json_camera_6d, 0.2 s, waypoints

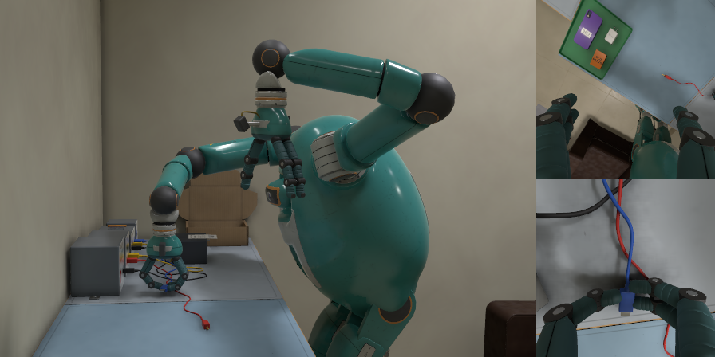R -266 289 1576, -1 99 11, 100 1 3, 8, tips 0 -13 128, 12 12 129, -12 14 130. L 3 14 1152, -2 99 11, -63 -9 77, 126, tips 0 75 145, 12 -74 147, -12 -74 147. Base. Camera 1224, 1 -99 -10
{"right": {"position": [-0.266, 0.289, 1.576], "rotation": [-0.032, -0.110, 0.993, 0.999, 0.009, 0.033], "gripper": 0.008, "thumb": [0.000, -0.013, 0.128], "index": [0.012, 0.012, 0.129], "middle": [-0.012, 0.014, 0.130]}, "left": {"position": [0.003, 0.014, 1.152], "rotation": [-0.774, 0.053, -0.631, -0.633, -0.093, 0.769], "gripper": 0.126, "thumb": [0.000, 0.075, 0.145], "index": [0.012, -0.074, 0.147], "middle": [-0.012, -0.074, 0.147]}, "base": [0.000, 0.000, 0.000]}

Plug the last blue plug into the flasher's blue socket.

{"right": {"position": [-0.271, 0.256, 1.597], "rotation": [-0.006, -0.109, 0.994, 1.000, 0.012, 0.007], "gripper": 0.000, "thumb": [0.000, 0.008, 0.112], "index": [0.012, -0.007, 0.118], "middle": [-0.012, -0.007, 0.118]}, "left": {"position": [0.003, 0.014, 1.152], "rotation": [-0.774, 0.053, -0.631, -0.633, -0.093, 0.769], "gripper": 0.126, "thumb": [0.000, 0.075, 0.145], "index": [0.012, -0.074, 0.147], "middle": [-0.012, -0.074, 0.147]}, "base": [0.000, 0.000, 0.000]}
